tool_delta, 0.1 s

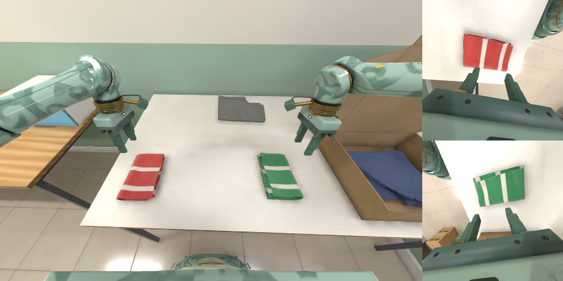R 306 361 295, 0 98 -19, 2 19 98, 56. L -280 361 306, -1 98 -20, -3 -20 -98, 56. Base. Head 0 49. Camera 565, 0 75 66, 100 0 0

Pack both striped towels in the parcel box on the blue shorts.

R501511512 L499491512
